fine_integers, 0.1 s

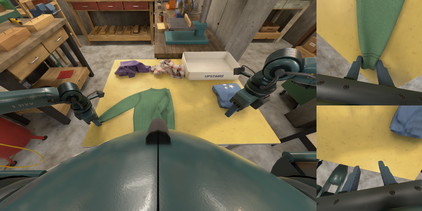R 336 -303 959, 0 0 -100, 48 -88 0, 45. L 358 310 832, 0 0 -100, -79 -61 0, 36. Base. Head 0 54. Camera 102 0 1324, 58 0 -81, 0 -100 0
33633,-30277,95873,30425,7811,-40,4478,35837,31018,83203,-28198,13832,44,3576,0,0,0,-8,9480

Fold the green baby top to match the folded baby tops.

33675,-30254,95857,30424,7811,-49,4478,35838,31118,83103,-28203,13819,47,2575,-19,3,0,-8,9469
